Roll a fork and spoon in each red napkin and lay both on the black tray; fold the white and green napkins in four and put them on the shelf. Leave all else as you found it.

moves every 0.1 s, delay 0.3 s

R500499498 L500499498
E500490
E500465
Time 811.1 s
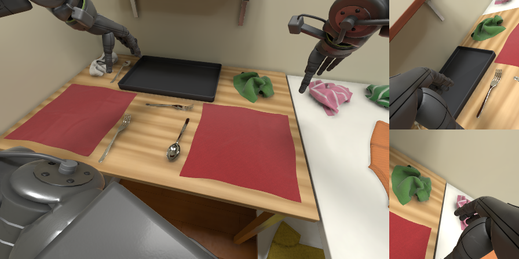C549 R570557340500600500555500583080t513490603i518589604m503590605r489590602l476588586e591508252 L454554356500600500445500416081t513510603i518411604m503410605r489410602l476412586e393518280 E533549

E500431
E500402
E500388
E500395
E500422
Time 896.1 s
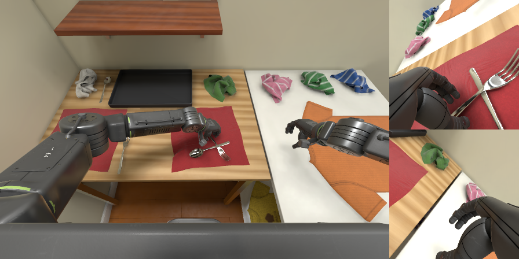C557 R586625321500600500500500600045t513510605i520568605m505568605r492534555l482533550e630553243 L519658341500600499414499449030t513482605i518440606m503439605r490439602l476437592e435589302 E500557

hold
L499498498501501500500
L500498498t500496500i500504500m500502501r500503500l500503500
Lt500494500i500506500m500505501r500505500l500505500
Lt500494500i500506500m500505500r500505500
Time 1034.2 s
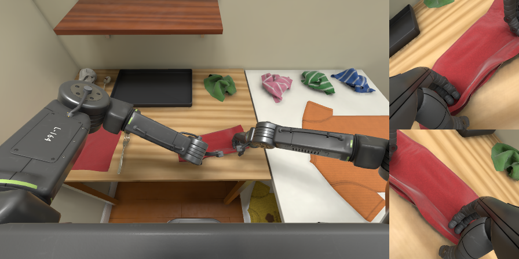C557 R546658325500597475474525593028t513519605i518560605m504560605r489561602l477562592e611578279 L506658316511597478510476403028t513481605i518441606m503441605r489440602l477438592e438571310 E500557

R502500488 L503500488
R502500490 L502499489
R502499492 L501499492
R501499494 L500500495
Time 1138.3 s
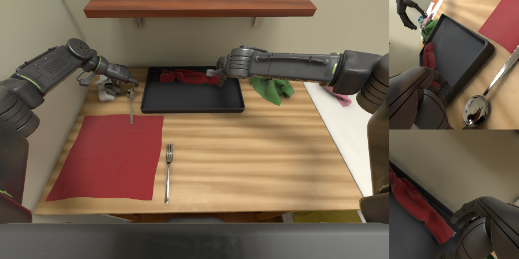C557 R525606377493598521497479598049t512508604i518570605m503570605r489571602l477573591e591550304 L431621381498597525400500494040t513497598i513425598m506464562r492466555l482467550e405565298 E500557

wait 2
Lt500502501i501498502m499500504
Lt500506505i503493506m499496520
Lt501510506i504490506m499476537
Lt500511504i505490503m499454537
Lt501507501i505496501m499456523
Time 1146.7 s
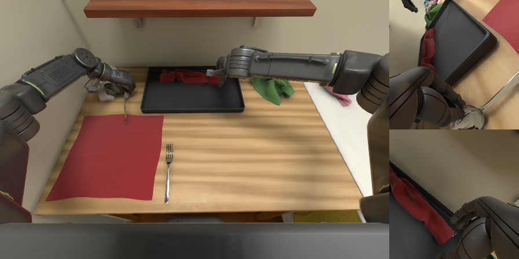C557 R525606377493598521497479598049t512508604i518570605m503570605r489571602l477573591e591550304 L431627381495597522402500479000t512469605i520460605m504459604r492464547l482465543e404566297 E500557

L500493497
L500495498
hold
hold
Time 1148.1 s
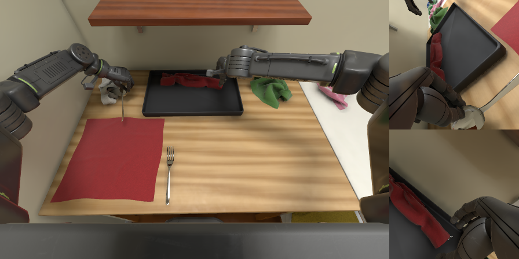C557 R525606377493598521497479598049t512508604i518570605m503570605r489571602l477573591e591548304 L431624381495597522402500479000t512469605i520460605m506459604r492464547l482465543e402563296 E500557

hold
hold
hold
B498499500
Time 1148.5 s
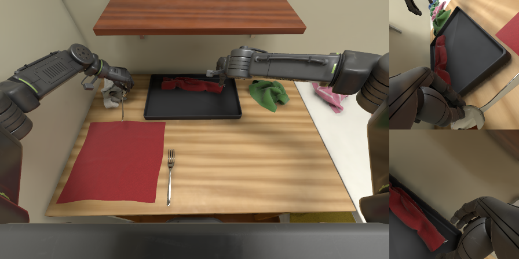C557 R525606377493598521497479598049t512508604i518570605m503570605r489571602l477573591e591549304 L431624381495597522402500479000t512469605i520460605m506459604r492464547l482465543e403564297 E500557

B491495500
B479489500
B465482500
B454477500
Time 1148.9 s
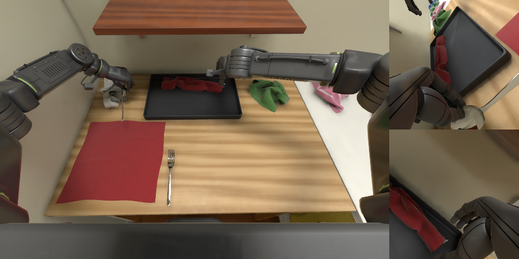C557 R525606377493598521497479598049t512508604i518570605m503570605r489571602l477573591e591549303 L431624380495597522402500479000t512469605i520460605m506459604r492464547l482465543e403564295 E500557

B448473500
B446472499
B449474499
B455477500
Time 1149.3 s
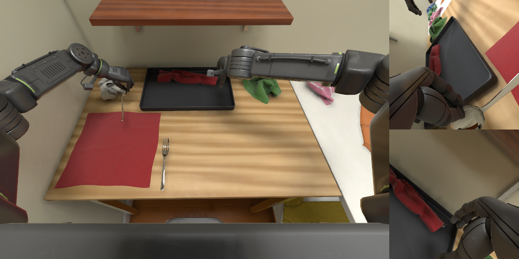C557 R525605376493597521498479598049t512508604i518570605m503570605r489571602l477573591e592549303 L431623380495597523402500479000t512469605i520460605m506459604r492464547l482465543e402564296 E500557

B466482500
L499501501 B479489500
hold
hold
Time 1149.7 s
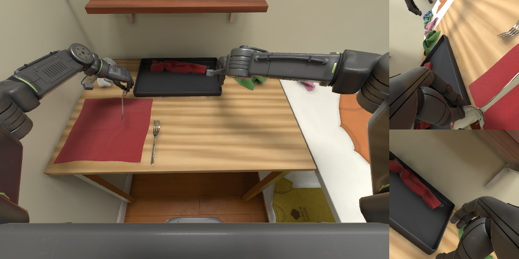C557 R525606378493597521497479598049t512508604i518570605m503570605r489571602l477573591e590549305 L430623381495597523402500479000t512469605i520460605m506459604r492464547l482465543e402564298 E500557

hold
hold
L501496495500500500500
hold
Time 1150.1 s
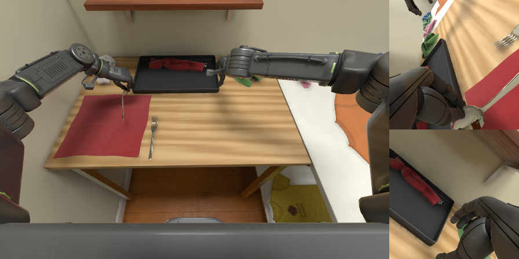C557 R525606377493598520497479598049t512508604i518570605m503570605r489571602l477573591e591549304 L431624381495597522402500479000t512469605i520460605m506459604r492464547l482465543e403564296 E500557

hold
hold
hold
L501499499
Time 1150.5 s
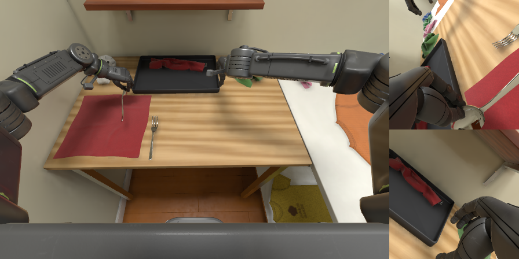C557 R525606377493597521497479598049t512508604i518570605m503570605r489571602l477573591e591549304 L431624381495597522402500479000t512469605i520460605m506459604r492464547l482465543e402564297 E500557

hold
R501499498
hold
Rt500499500i499502500m500499500
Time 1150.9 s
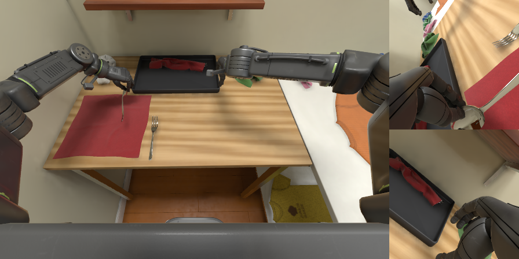C557 R525606377493598521497479598049t512508604i518570605m503570605r489571602l477573591e591549304 L431624380495597522402500479000t512469605i520460605m506459604r492464547l482465543e403564296 E500557

Rt500494501i498507501m500487495r500492498l500497501
Rt500487500i497513500m501471479r501477488l502482499
Rt500484499i496515499m502469464r502465469l505462484
Rt500487498i497511498m502481467r502472460l505464465
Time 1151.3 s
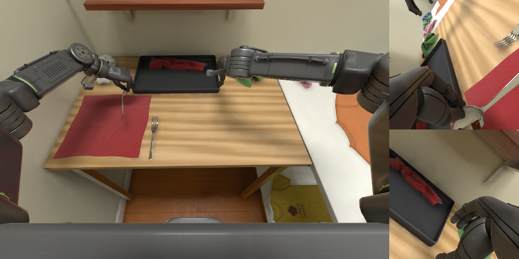C557 R525606377493598521497479598051t512507605i517573605m503567604r489569602l477572591e591549304 L431624380495597522402500479000t512469605i520460605m506459604r492464547l482465543e403564296 E500557

Rm501493480l502480462
Rl501496477
Rm500500495r500500496l501501490
Rt501501500i500499500r500500498l500501497
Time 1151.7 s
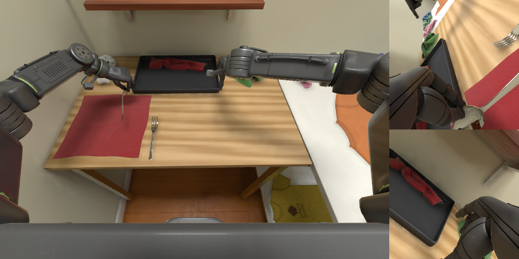C557 R525606377493598521497479598059t512491604i513588604m505537569r491534567l481532567e591549304 L431624380495597522402500479000t512469605i520460605m506459604r492464547l482465543e403564296 E500557

R499499497500498500500t500501500r500500498l500501497 L499499498500498500500
R497500495499496500500t500502501i499498501r500500498l500500499 L497499497500495501500
R496501492498494500500r500500498 L494500495500492502500
R494502491498493500500t500503501i500497501 L492500494500490503500t504486495
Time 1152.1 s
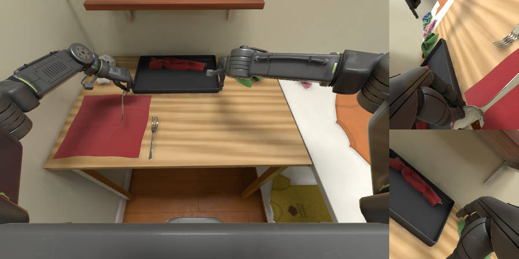C557 R525606377493598521497479598059t513491603i513588604m505537562r491533558l482533551e591549304 L431624380495597522402500478000t512469605i520460605m506459604r492464547l482465543e402564296 E500557

R493502489498491499500 L491501494499489503500
R492502489498490499500t500503501i500497501r500501499 L489501494499487503500
R492503488497489499500t500504501i500496501 L489501494499486503500
R491504487497488499500t500501500i500499500 L487501493499484503500
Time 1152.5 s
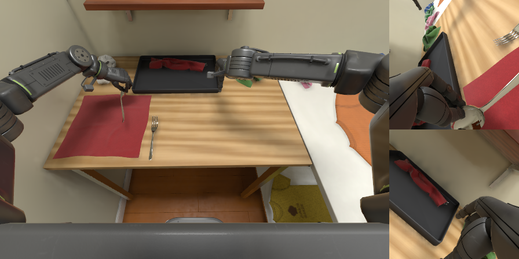C557 R523607375492598518489481598055t513493604i513585605m505537562r492533556l482532550e591549304 L428624379490597521405497468000t512469605i520460605m506459604r492464547l482465543e399563294 E500557

R490504486496487499500t500504498i500497498 L487501493499484503500
R489504485497487498500t500503501i500497501 L486501493499483504500
R489504485497486498500t500500499i500500499 L486501493498483504500
R488504484497486498500t500502497i500496494 L486501493498482504500t503485495e495487496
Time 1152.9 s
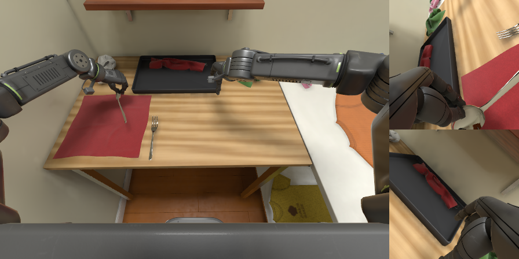C557 R519608370491599513475485596050t513496605i513582605m505537562r492534555l482532550e592549303 L423625377483597517413493451000t512469605i520460605m506459604r492464547l482465543e395561290 E500557

R487504484497485499500i500497495e495494503 L486502492497482504500t503484494e497491499
R486505484497485498500t500504494i500497494 L486502492497482504500t503483494i497507497m498506497e498490500
R486505484497485498500t500504494i500496494 L486502493497482503500t504482493i497508496m498507496
R485506484498485498500t500505493i500496494 L486502493497483503500
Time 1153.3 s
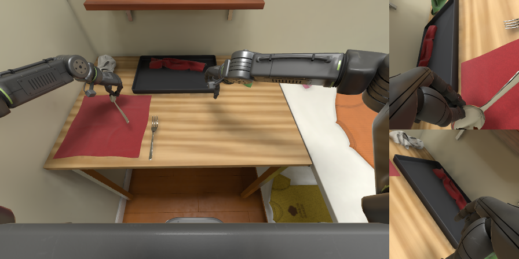C557 R515610365492599508459489590044t513500603i513577601m505537562r492534555l482532550e591547304 L418626375476596510426488434000t512469605i520460605m506459604r492464547l482465543e392557288 E500557

R485506484498485498500t500505493i500496494 L486502493497483503500t504482493i498510496m501506497
R483506484499484498500t500503499i500498500 L486502493497482503500
R480507483499483498500t500500499i500500499 L485503492496481503500
R478509482499482498500t500504497i500496498 L484504492495480503500t502481493i495507497m499507496
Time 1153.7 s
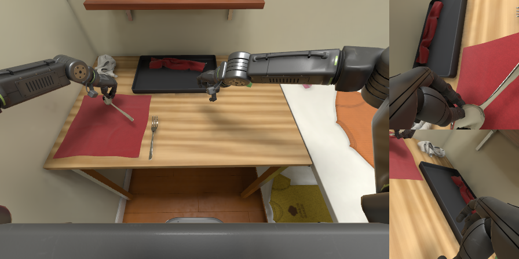C557 R510611361493600504445492583037t513505596i513572595m505537562r492534555l482532550e590546304 L413627373471596502440484422000t512468605i520459605m503459604r492464547l482465543e391555288 E500557

R475511480499481498500e482499508 L483504491494479504500
R473511480499479498500i500496498e478498509 L483505491494478503500
R471511480499479498500t500504499i500497499 L483505491494478503500
R471512480499479498500t501506499i501495499 L483506491494479502500
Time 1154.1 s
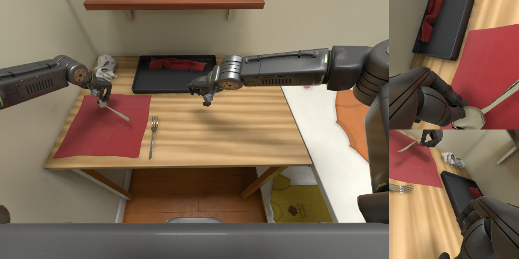C557 R502615354495600502426496568030t513510592i513568592m505537562r492534555l482532550e585546307 L406629370469594488463476410000t512469605i520460605m506459604r492464547l482465543e391553288 E500557

R470513480500479498500i501495500 L484505492494480502500
R470514480500479499500t500504500i500495500 L485505492494481502500e508501508
R470513481500480499500t500502500i500496500 L487505492495483501500e507501507
R470513482500482499500i500497500 L489505493496485501500e506503505
